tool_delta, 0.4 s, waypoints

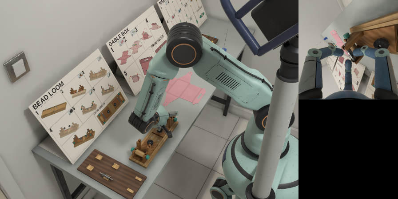R 73 987 900, 41 61 68, -90 40 18, 27, tips 0 -21 133, 18 10 133, -19 11 133. Base. Camera 1070, 0 71 71, 100 0 0

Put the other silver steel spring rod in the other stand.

R504509437496507490503t500498500i502501500m499501500 B500500500
